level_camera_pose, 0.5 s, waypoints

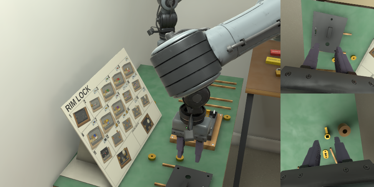R 104 753 1494, 0 100 -1, 48 0 88, 36. L 127 694 814, 0 100 0, -93 0 38, 40. Base. Camera 826, -1 52 86, 100 2 0
R526688623500600499548500588036 L532674454500600500407500538040 B500500500

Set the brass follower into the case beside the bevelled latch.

R526691623500600500548500588036 L532673453
